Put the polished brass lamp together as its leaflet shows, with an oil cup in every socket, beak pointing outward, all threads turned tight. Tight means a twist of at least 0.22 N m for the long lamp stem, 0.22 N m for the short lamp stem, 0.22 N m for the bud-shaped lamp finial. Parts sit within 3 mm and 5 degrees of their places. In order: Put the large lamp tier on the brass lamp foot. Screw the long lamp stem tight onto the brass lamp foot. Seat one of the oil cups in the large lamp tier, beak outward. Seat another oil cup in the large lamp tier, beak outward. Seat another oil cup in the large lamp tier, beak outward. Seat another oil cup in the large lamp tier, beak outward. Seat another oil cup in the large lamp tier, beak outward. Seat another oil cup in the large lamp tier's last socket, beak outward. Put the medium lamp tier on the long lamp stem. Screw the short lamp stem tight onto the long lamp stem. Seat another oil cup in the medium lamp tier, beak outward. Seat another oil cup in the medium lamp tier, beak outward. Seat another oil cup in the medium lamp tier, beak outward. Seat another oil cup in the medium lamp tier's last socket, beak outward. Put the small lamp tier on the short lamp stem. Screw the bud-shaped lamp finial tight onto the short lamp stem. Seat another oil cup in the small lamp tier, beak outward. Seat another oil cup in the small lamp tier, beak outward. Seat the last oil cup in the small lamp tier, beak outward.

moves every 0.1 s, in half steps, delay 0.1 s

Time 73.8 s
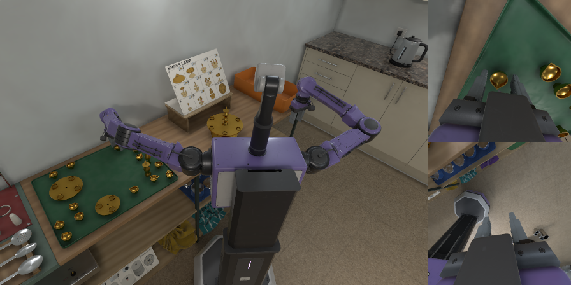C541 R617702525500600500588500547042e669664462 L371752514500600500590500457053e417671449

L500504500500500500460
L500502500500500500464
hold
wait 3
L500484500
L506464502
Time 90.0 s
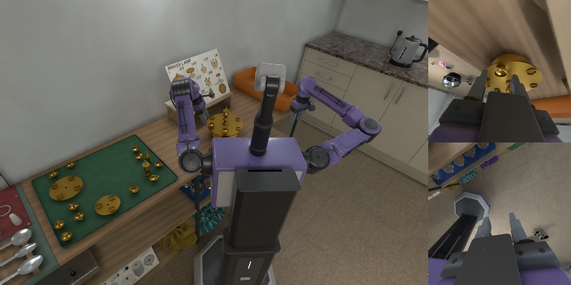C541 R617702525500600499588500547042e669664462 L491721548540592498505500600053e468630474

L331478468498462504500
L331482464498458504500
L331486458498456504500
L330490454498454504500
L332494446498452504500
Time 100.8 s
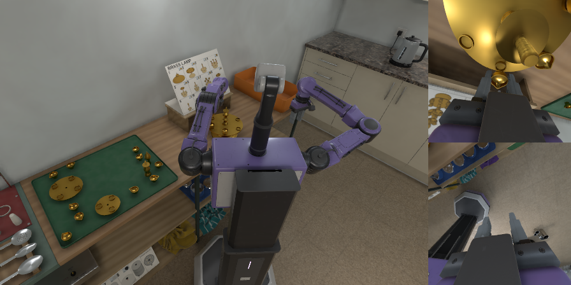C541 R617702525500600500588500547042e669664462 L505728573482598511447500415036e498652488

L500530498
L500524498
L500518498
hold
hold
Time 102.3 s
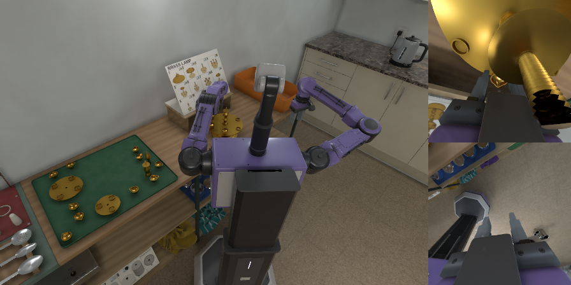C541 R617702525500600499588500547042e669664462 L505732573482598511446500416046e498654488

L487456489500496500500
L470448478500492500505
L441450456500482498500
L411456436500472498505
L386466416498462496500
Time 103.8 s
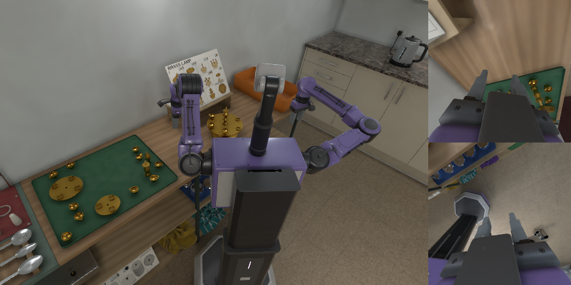C541 R617702525500600499588500547042e669664462 L447718526487599497528501404053e478618461

L378506384500432496500e463482464
L377508382500432496500e464486468
L379510382502430496500
L381512380502430498500
L383514380502430498500
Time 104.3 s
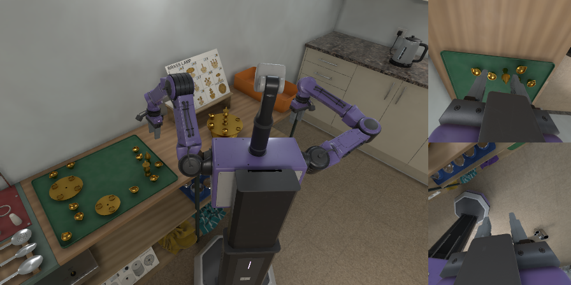C541 R617702525500600499588500547042e669664462 L425719505492599493565500424053e472615456

L385518380502432498500
L385518380504432498500
L385522378504432498500
L387524376504432500500e439516484
L389526376502434500500e444524500
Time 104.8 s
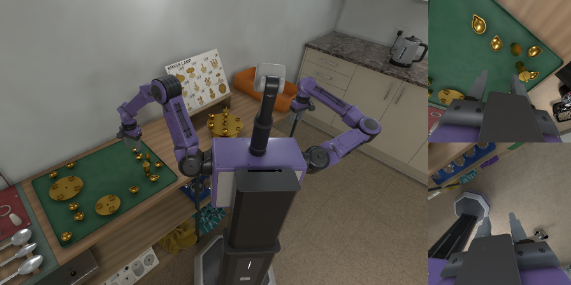C541 R617702525500600499588500547042e669664462 L401723479499600494594499467053e458616449

L391528375502436502500e442528500
L391530375502438502500e431534493
L393532373504440502500e427540493
L393534371504440502500e423546489
L395536371502442502500
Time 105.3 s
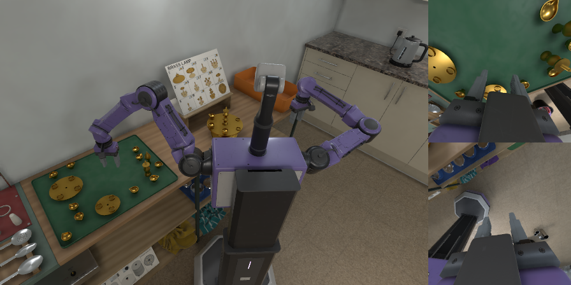C541 R617702525500600500588500547042e669664462 L380729454501600497600499509053e444622447

L397538371502444502500e418558472
L399540371502448502500e418568472
L403542373502452504500e419572466
L407542376502456504500e425574459
L418538392500464504500e435574464
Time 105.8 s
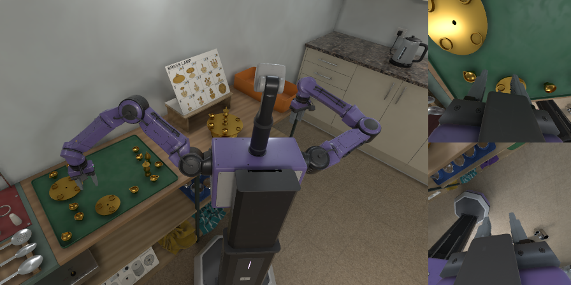C541 R617702525500600500588500547042e669664462 L360737429502600500590499544053e428635440

L431532409500470504500e448568472
L449524433
L467514454
L480508473
hold
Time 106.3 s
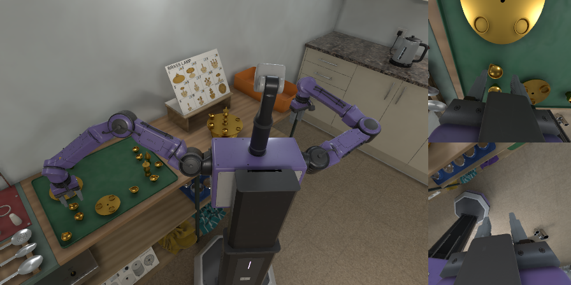C541 R617702525500600500588500547042e669664462 L350742415500600500583500555053e420646435

hold
hold
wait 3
L498512500
L496528500
L494542500
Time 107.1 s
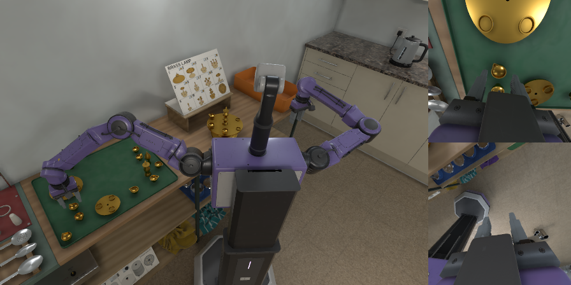C541 R617702525500600500588500547042e669664462 L350743414500600500583500555053e419647435

L496548500
L498542500
L500532500
L500518500
L500510502500500500460
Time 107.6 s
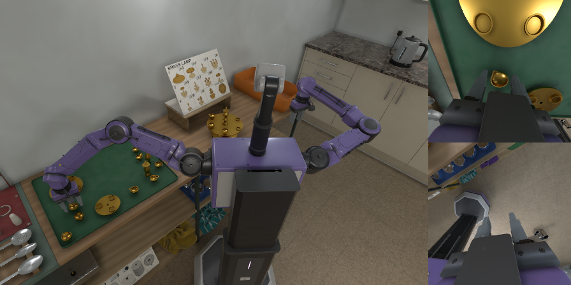C541 R617702525500600500588500547042e669664462 L349751414500600500583500555053e417651434

L500504502500500500460
L500502500500500500460
L500502500500500500490
L500502500500500500490
L500502500500500500490
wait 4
L500484500
L502464500
L510450499
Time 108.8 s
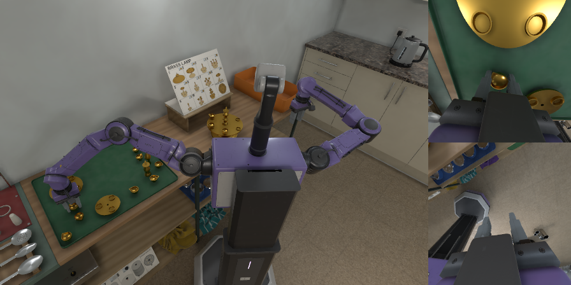C541 R617702525500600500588500547042e669664462 L349751414500600500583500555036e417651434

L524446498
L542452497
L556458498
L560468498
L556474498
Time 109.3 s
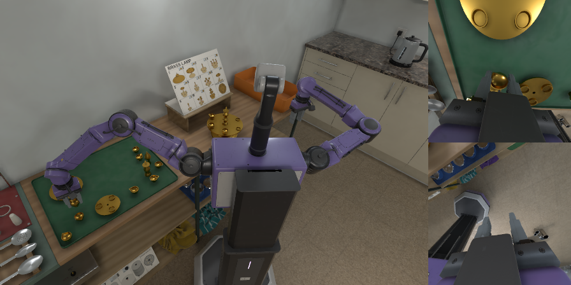C541 R617702525500600500588500547042e669664462 L355742414499600500583501555036e423640437

L538484497
hold
hold
L502500500
hold
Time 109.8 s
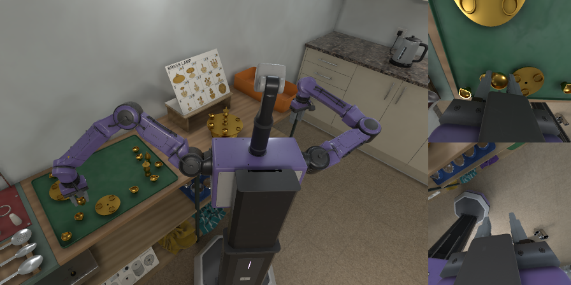C541 R617702525500600500588500547042e669664462 L361739414500600500583500555036e426637438

hold
B500500497
B500500489
B500500476
R502500500 L500498502 B500500462
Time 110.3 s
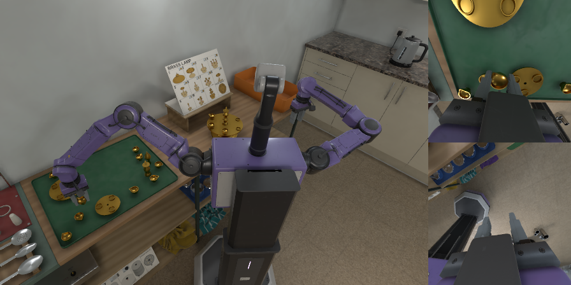C541 R619702524500600500589500545042e671664458 L362740417500600500584500554036e427637441

B500500450
R506500500 L502498504500500500500 B500500440
R504500498 B500500432
B500500425
L500498502 B500500421
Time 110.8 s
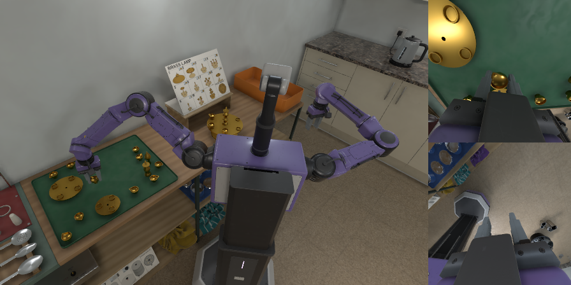C541 R641702507500600499596500526042e679664430 L368740454500600500593500536036e437637466

B500500419
B500500419
B500500422
B500500426
L500500498 B500500433
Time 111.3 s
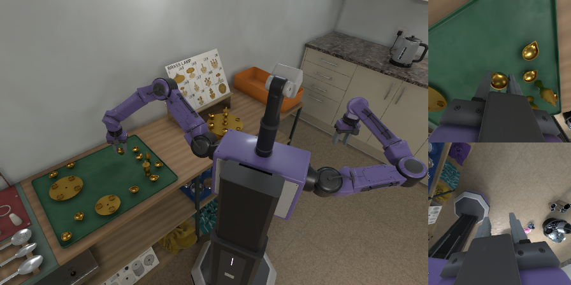C541 R665702476500600500600500498042e680664392 L388739503500600500600500508036e458637494

B500500442
B500500453
L498500498 B500500465
L498500498 B500500477
R498500502
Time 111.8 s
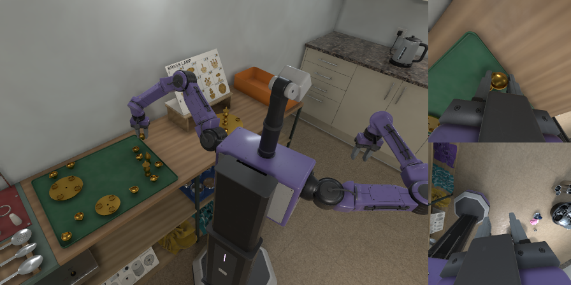C541 R676702454500600500598500481042e676664371 L407739529500600500600500491036e473637507

L496500496
hold
R500500502
hold
L502498500
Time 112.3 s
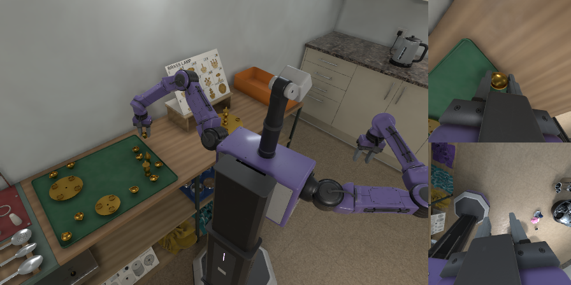C541 R676702453500600500598500480042e676664371 L408740530500600500599500490036e473637507

hold
hold
hold
L500478500500502500500e512494503
L502456500500504500500e526488506
L515426507500506500500e542472501
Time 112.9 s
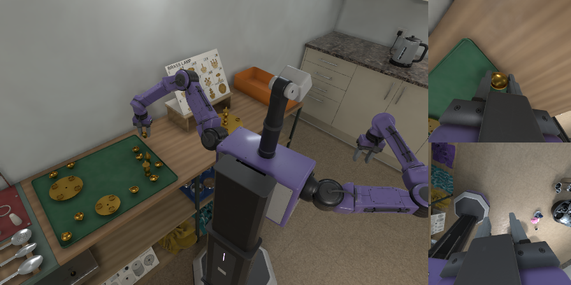C541 R676702453500600500598500480042e676664371 L408737530500600500599500489036e474636507

L535410516500508500500e556458494
L568406531500512500500e576448491
L599414543500514500500
L624432555500516498500
L639450562500518498500
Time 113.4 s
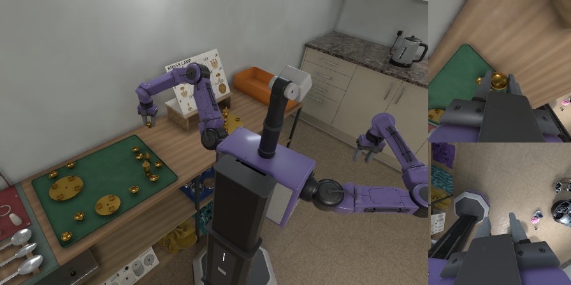C541 R676702453500600500598500480042e676664371 L419722535499600500598501482036e485628506

L647464566498520498500e603470489
L651474568500522498500e603478489
L653482567500522498500
L653488567500522498500
L653492567500522498500
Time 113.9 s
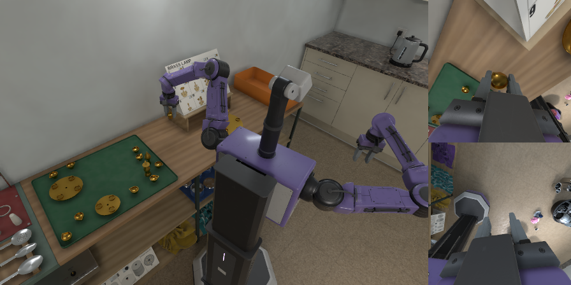C541 R676702453500600500598500480042e676664371 L451715550500600500595500467036e510622504

L653496567500522498500e579502488
L653500569500522500500e567504487
L653502569500522500500e562508492
L653506569500522500500e554512496
L653510569500520498500e554520502
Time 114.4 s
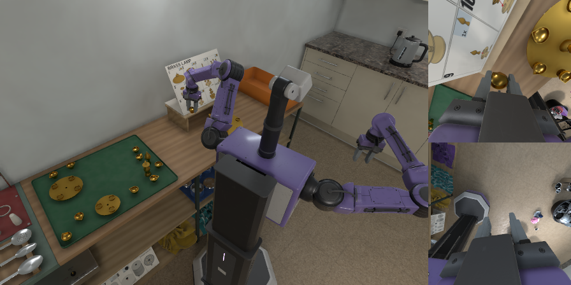C541 R676702453500600500598500480042e676664371 L481715563499600500589501454036e524622501

L651516569500520498500e551528508
L651520569502520498500e549534515
L649526568502518498500e545538519
L645530566502516498500e544544523
L628536557500514498500
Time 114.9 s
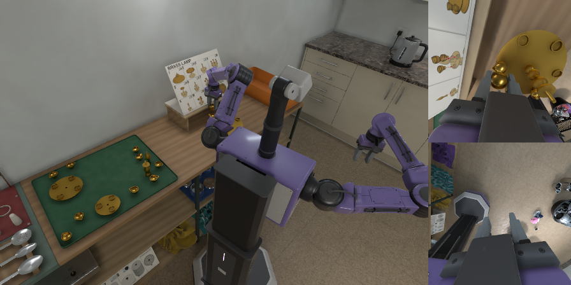C541 R676702453500600500598500480042e676664371 L511719577499600500582500442036e534629504

L608538549500512498500
L575540533
L546538521
L521526511
L508514503502500500500
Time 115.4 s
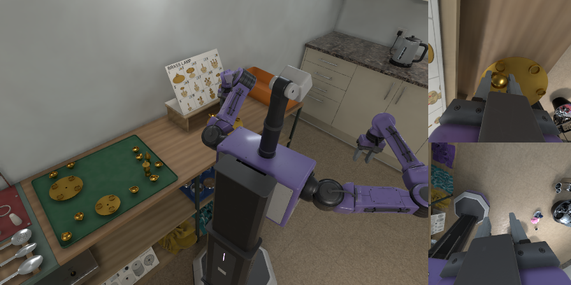C541 R676702453500600500598500480042e676664371 L525726584500600499579500438036e538636508

hold
L500500500
hold
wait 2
L500512500
L502526500
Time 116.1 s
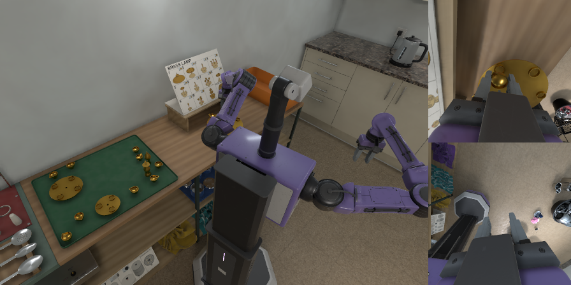C541 R676702453500600500598500480042e676664371 L526727584500600500579500438036e538637509

L502534500
L502534500
L500526500
L500520498
hold
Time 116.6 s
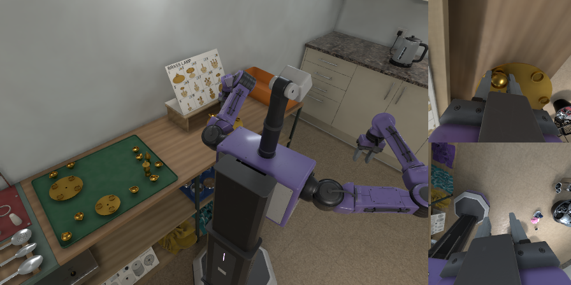C541 R676702453500600500598500480042e676664371 L526733584500600500579500438036e538639511

hold
L500502498
hold
hold
L500498498498500500510
hold
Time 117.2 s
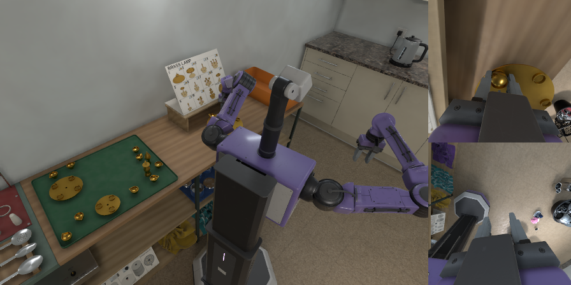C541 R676702453500600500598500480042e676664371 L526734584500600500579500438036e539640511

L500494500
L500490500
L500478500
L500460500500498498504e501484488
L496424498502492498500e498470476
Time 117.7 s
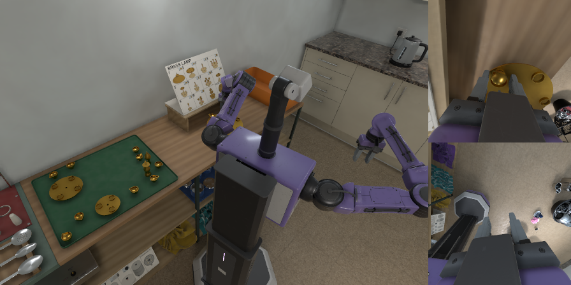C541 R676702453500600500598500480042e676664371 L526733584500600499579500438046e538639511

L490392497502486498503e494456466
L467376488502478500500
L442380478502472498500
L405406465502468498500
L376436455504464498500e463450464
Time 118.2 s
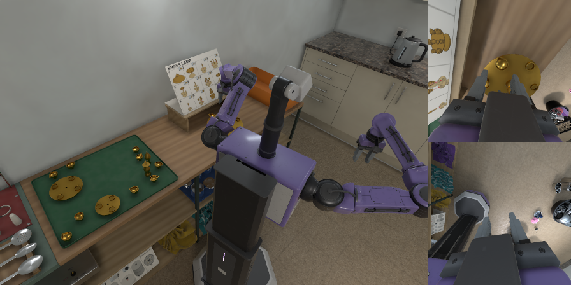C541 R676702453500600500598500480042e676664371 L521711582501600501586500448053e535628503

L356464448504460498500e464460472
L348484445504456498500
L344496443504452498500
L341504441504450500500
L341510441506448500500e454486503
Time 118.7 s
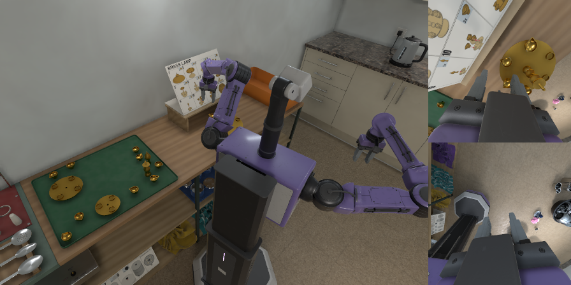C541 R676702453500600500598500480042e676664371 L492705572502600505597499475053e526621499

L341516441506448502500e453494509
L341520441506446502500e447500516
L341524441506446502500e439504520
L341528441506446502500e434508525
L342532443506446504500e428512527
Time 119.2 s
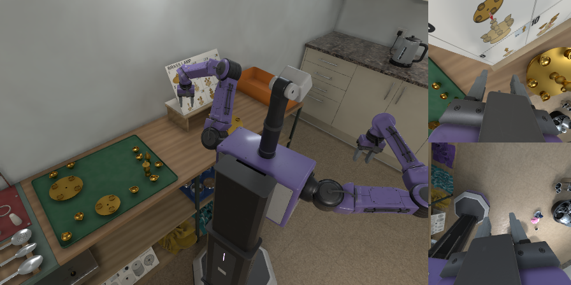C541 R676702453500600500598500480042e676664371 L461708560500600510599499512053e514621502

L342534443506448504500e422518530
L342536443506448504500
L342540443504448504500
L342544443504450506500
L344548443504452506500
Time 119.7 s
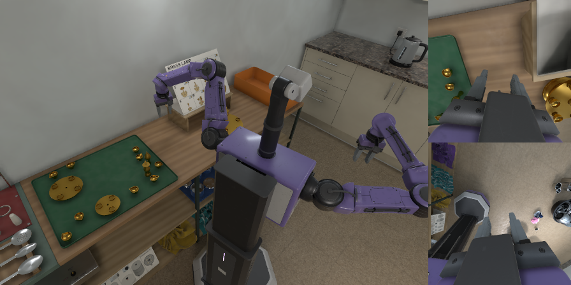C541 R676702453500600500598500480042e676664371 L429715548495599513589498546053e497625507

L344550443504452506500e401552519
L346552443504454506500e397562515
L346554445504456506500e397570511
L350560446504460506500
L356566448504464506500
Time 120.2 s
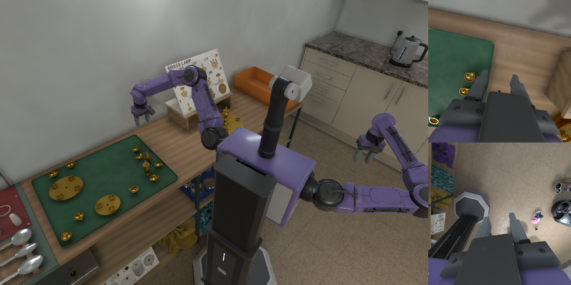C541 R676702453500600500598500480042e676664371 L398726537489599513569499572053e475637509

L378570454502470506500
L403570465502476506500
L438562478
L465550490502492504500
L486530499
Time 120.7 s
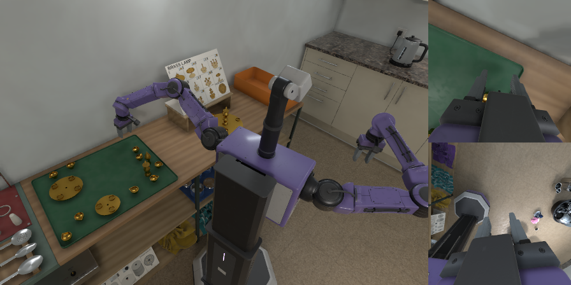C541 R676702453500600500598500480042e676664371 L378739528484598511555499583053e461651507

L494514500500498502500
L498504500
hold
hold
hold
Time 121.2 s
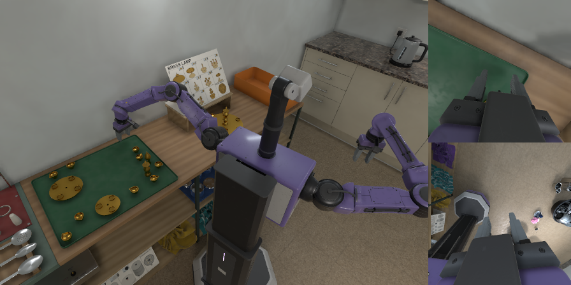C541 R676702453500600500598500480042e676664371 L377742528483598511554500584053e460652507

B493500496
B482500489
B468501480
B456501473
R497496490 L498500496 B445502468
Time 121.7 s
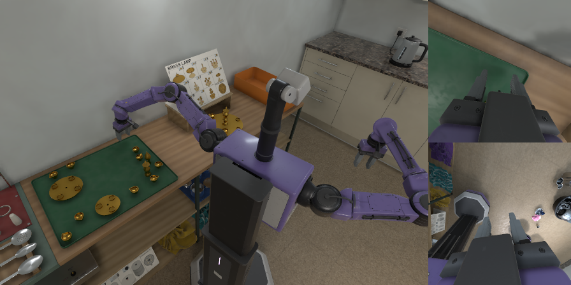C541 R671702438499600499597500475042e667664356 L376742528484598512558500581053e458652502

B438502465
B434502461
L500500500 B433502461
B435502461
B440502464
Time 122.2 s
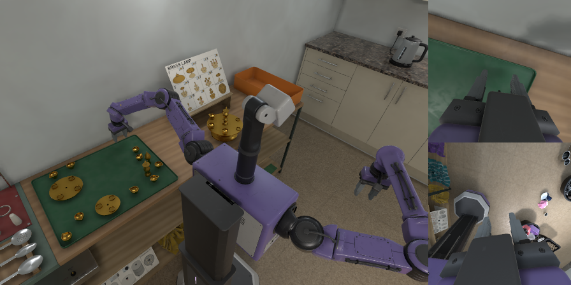C541 R653702395500600500593500462042e638664314 L372742524486598514569499573053e450652488

B447502469
B458501475
B470501483
R502502506 L500500502 B484500492
B497500502
